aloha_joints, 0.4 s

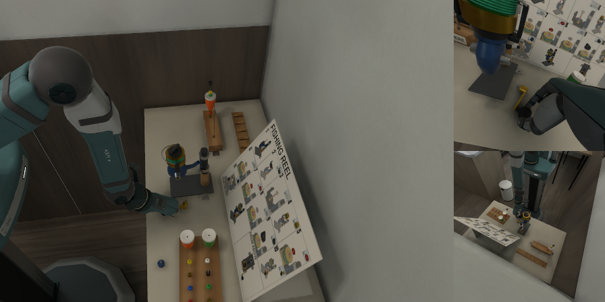R joints -11 54 128 -33 32, 467 114 22, -9 31 -95, 96 -24 -17, 12, tips 15 28 124, 15 64 125, 7 45 63. Torso joints 737. Base. Camera 556 -442 973, 11 63 -77, 99 -12 4
[-0.199, 0.941, 2.239, -0.574, 0.560, 0.12, 0.015, 0.028, 0.124, 0.015, 0.064, 0.125, 0.007, 0.045, 0.063, 0.737, 0.000, 0.000, 0.000]

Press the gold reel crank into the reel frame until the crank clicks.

[-0.181, 0.925, 2.229, -0.517, 0.397, 0.00, 0.016, 0.040, 0.121, 0.017, 0.053, 0.122, 0.007, 0.045, 0.063, 0.737, 0.000, 0.000, 0.000]
